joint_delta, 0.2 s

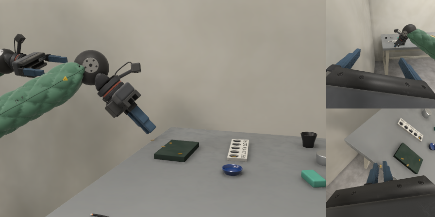R joints 1 -8 13 117 -24 -77 163, 670 -397 852, 51 -43 -74, -16 -90 41, 14. L joints -9 20 -16 128 70 -40 117, 574 40 988, 54 -84 -7, -82 -51 -26, 110. Torso joints 811. Camera 207 -1166 1093, 54 81 -21, 83 -56 -3

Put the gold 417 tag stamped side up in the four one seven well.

R487508466493423525486500
